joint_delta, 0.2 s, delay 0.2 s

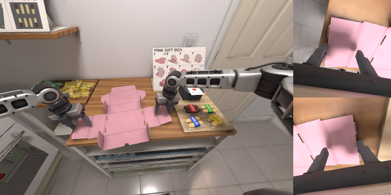R joints 86 42 -103 95 90 -69 51, 460 -167 32, -1 13 -99, 2 -99 -13, 71. L joints 83 57 -99 99 90 -71 43, 447 261 33, 0 -13 -99, 3 -99 13, 71. Torso joints 442. Base. Head -10 42. Camera 122 -14 462, 73 -13 -67, -17 -98 0

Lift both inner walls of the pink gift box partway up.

R504532547516564513463499 L527528516511587515457499 B500500500
